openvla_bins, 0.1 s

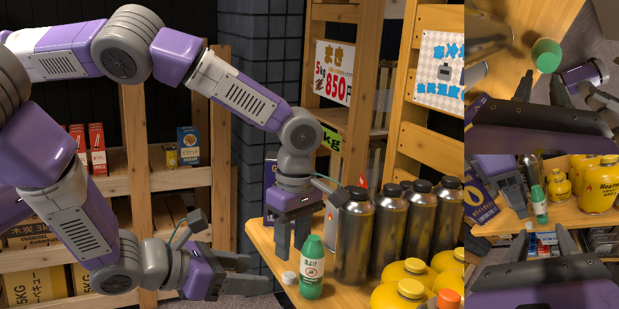R 30 194 702, 86 20 47, 39 31 -86, 54. L 109 170 786, 0 94 34, -82 19 -54, 35. Camera 494, 1 -94 -33

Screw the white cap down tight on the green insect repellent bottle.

128 128 128 128 128 128 146 128 130 129 128 128 128 95
